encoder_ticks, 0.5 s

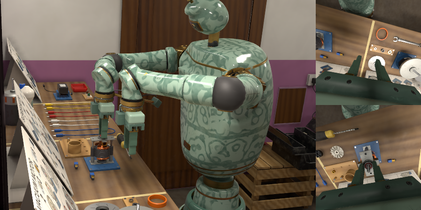R joints 94 12 -84 90 123 -116 117, 484 -5 121, 0 0 -100, 1 100 0, 25. L joints 119 53 -106 113 132 -103 90, 462 247 170, 0 1 -100, 0 100 1, 41. Torso joints 277. Base. Camera 829 1399 682, -35 -89 -30, -94 34 7
3119,2187,1094,3074,3446,725,3375,25,3406,2647,839,3329,3555,875,3073,41,277,0,0,2048

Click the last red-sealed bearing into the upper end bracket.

3091,2183,1103,3067,3421,720,3370,14,3406,2646,839,3325,3557,874,3071,41,277,0,0,2048
